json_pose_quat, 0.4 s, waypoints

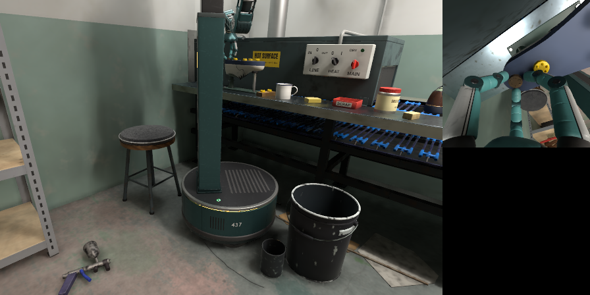R 44 507 883, 0 0 -100, -34 -94 0, 32, tips 0 -25 153, 21 12 152, -21 12 153. Base. Camera -197 -1219 910, 11 93 -35, 99 -11 3
{"arm": {"position": [0.044, 0.507, 0.883], "rotation": [0.001, -0.985, 0.174, 0.001], "gripper": 0.032, "thumb": [0.000, -0.025, 0.153], "index": [0.021, 0.012, 0.152], "middle": [-0.021, 0.012, 0.153]}, "base": [0.000, 0.000, 0.000]}

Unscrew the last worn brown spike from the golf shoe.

{"arm": {"position": [0.044, 0.507, 0.885], "rotation": [-0.003, -0.833, 0.554, 0.002], "middle": [-0.021, 0.013, 0.153]}}
